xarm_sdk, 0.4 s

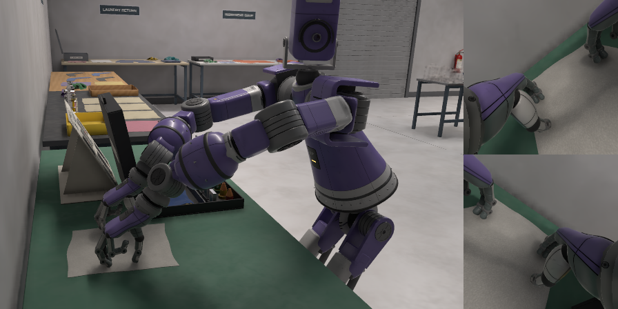R 655 31 17, 2 0 -100, 100 -7 2, 45, tips 15 17 124, 24 77 126, 6 77 125, -10 40 66. L 666 203 15, 1 0 -100, -100 7 -1, 45, tips 15 -17 124, 24 -77 125, 7 -77 125, -10 -40 66. Base. Camera 775 1207 556, -34 -90 -27, -94 34 3
right.set_servo_cartesian([654.5, 31.3, 17.1, 178.8, -0.1, 85.9])
right.set_gripper_position(401)
right.move_thumb(14.8, 16.7, 124.0)
right.move_index(23.9, 77.0, 125.5)
right.move_middle(6.3, 77.0, 125.2)
right.move_ring(-9.9, 40.3, 66.0)
left.set_servo_cartesian([665.6, 202.5, 15.4, -179.4, -0.1, -94.0])
left.set_gripper_position(400)
left.move_thumb(15.1, -17.0, 124.2)
left.move_index(23.6, -77.0, 125.2)
left.move_middle(6.6, -77.2, 125.2)
left.move_ring(-10.0, -40.0, 66.1)
base.move(0.0, 0.0, 0.0)

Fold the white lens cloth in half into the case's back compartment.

right.set_servo_cartesian([654.6, 31.1, 11.3, 178.8, -0.1, 85.8])
right.move_thumb(14.8, 16.6, 123.9)
right.move_index(24.0, 77.0, 125.5)
right.move_middle(6.3, 77.4, 125.2)
right.move_ring(-9.9, 40.1, 66.7)
left.set_servo_cartesian([665.8, 202.4, 11.1, -179.3, -0.1, -94.0])
left.set_gripper_position(401)
left.move_thumb(15.0, -16.8, 124.2)
left.move_index(23.6, -77.4, 125.1)
left.move_middle(6.6, -77.7, 125.4)
left.move_ring(-9.2, -40.0, 66.2)
base.move(-0.1, -0.3, 0.0)
